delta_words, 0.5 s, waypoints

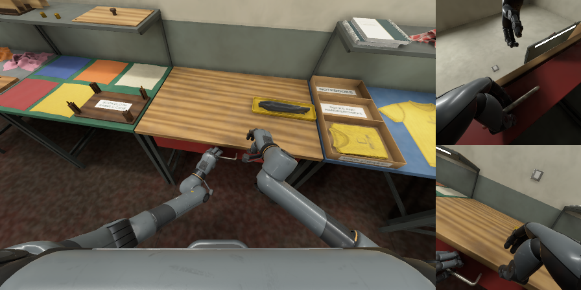R 131 546 389, -22 91 35, 16 -32 94, 34, tips 16 21 123, 26 72 124, 6 72 124, -13 40 66. L 6 712 442, 46 49 74, -26 87 -41, 11, tips 17 -31 124, 25 -61 125, 6 -55 122, -13 -41 66. Base. Head 0 55. Camera 1407, 0 82 58, 100 0 0

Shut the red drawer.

R down 1 away 1 tipleft 1 open 1t500500500i500500500m500500500r500500500 L left 2 down 2 away 2 tipnear 1 open 13t500501500i500498500m500476506r500501504 B500500500 E501500
